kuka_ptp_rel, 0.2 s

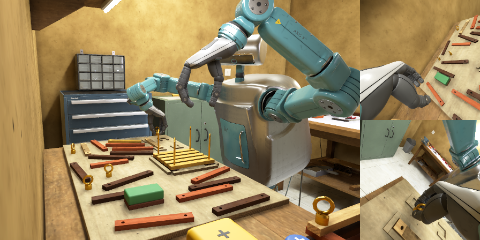R joints 122 40 -106 99 127 -108 -132, 446 -232 57, -1 1 -100, -98 -19 1, 10, tips 15 35 124, 21 59 125, 4 60 125. L joints 145 73 -88 90 98 -90 7, 532 424 277, 0 0 -100, -97 24 0, 36, tips 15 -21 124, 21 -72 125, 4 -72 125. Torso joints 134. Base. Camera 788 960 338, -35 -92 -18, -93 36 1

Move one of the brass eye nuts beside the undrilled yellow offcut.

R: PTP_REL {A1 0.70, A2 -4.28, A3 -4.28, A4 -14.08, A5 -1.90, A6 -2.90, A7 -11.19}
R: GRIP(0.0)
R: SET_thumb({thumb_x 0.0, thumb_y 2.8, thumb_z -1.9})
R: SET_index({index_x 0.6, index_y -2.5, index_z -1.3})
R: SET_middle({middle_x 0.3, middle_y -1.2, middle_z -0.9})
L: GRIP(35.7)
